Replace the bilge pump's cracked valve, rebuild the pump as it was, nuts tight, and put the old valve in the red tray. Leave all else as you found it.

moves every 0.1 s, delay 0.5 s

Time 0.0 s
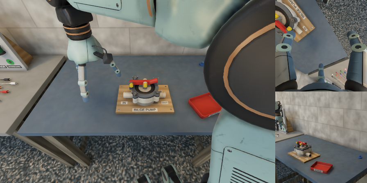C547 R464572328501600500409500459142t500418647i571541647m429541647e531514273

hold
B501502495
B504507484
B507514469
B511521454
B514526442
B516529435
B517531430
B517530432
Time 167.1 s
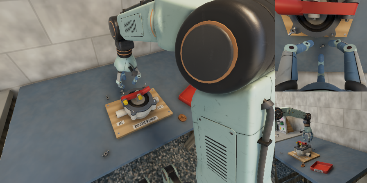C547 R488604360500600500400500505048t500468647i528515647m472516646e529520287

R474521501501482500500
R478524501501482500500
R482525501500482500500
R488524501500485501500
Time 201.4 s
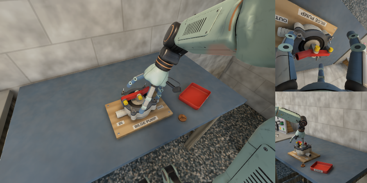C547 R507600331460590485416457467142t500419647i571541647m429541647e543510262

R525500516
R525500494
R514501474t500495498
R493500472t500495499
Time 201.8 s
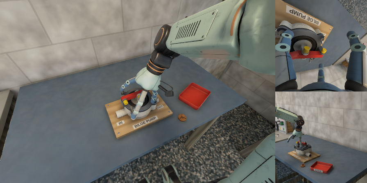C547 R499600329461591484415458468142t500417646i571541647m429541647e544509260

R476500481
R476500504t500502501
R486500525t500505502
R505500529t500505502
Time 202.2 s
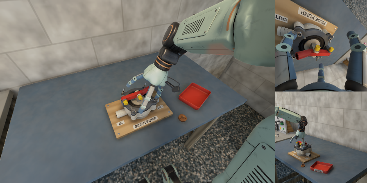C547 R507600332460590485416457467142t500420647i571541647m429541647e543510263

R522501522t500502501
R525501500
R518501478t500496498
R499500471t500495498
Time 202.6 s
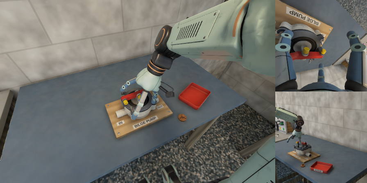C547 R500600327461591485415458467142t500414645i571541647m429541647e544509259

R480500476t500498499
R475500498
R482500520t500504502
R499500529
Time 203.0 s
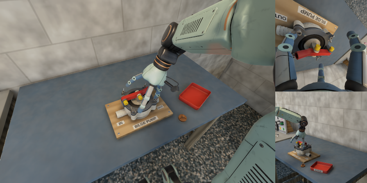C547 R506600332460590484416457467142t500420648i571541647m429541647e543510263

R517500525t500503501
R525501506
R524501484t500496498
R511500475t500495498
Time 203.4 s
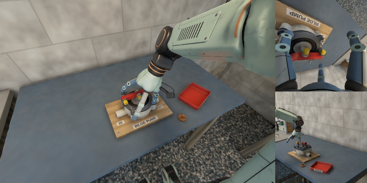C547 R500600327461591485416458467142t500414645i571541647m429541647e544509258

R495500476t500497499
R485500486
R482500495
R484500503t500504502
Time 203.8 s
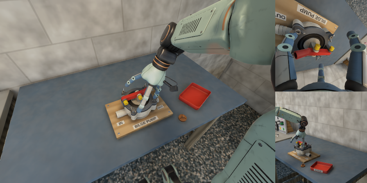C547 R506601333460590484416457467142t500421648i571541647m429541647e543510264

R487500508t500505502
R492500511t500506502
R496500513
R500500513t500504502
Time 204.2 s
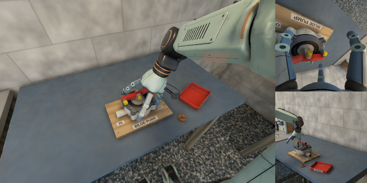C547 R503600326461591485416458467142t500414645i571541647m429541647e544509257

R504500513t500502501
R505500509t500499500
Rt500496499
Rt500492498
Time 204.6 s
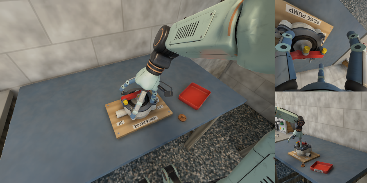C547 R499600329461591484415458468142t500418646i571541647m429541647e544510260

Rt500491497
Rt500490496
Rt500489495
Rt500488495
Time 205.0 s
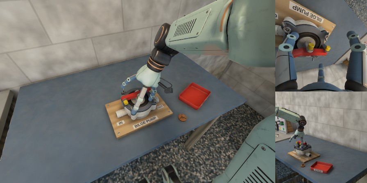C547 R500600332460590484415457469142t500426649i571541647m429541647e543510264

Rt500487494
Rt500486494
Rt500486494
Rt500485494
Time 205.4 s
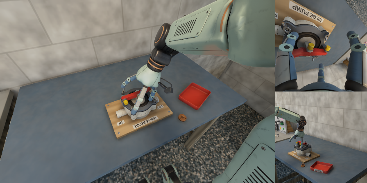C547 R500600332460590484415457469142t500424649i571541647m429541647e543510264

R502501500t500485493
R499501494t500484493
R498499490t500485493
R501497491
